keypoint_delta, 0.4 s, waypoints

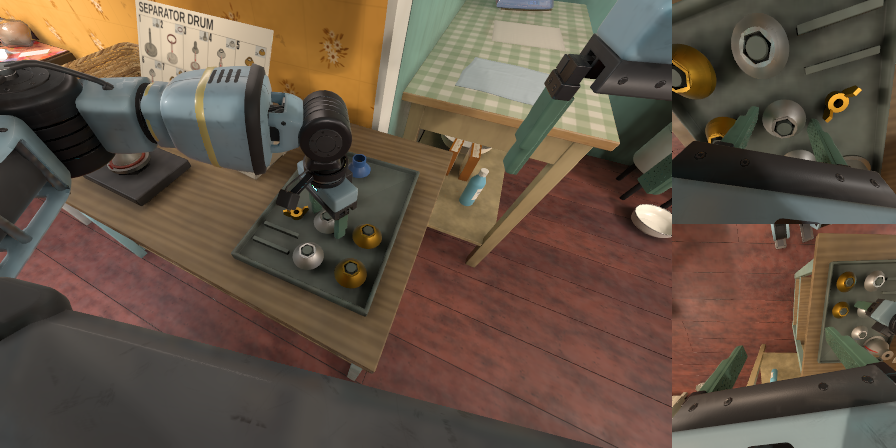R 230 159 180, 0 100 0, -98 0 22, 110. L -16 409 308, 0 100 1, -59 -1 80, 69. Base. Camera 439, 0 81 59, 100 0 0

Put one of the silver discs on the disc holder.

R500500500 L500500500511500485489500515 B500500500
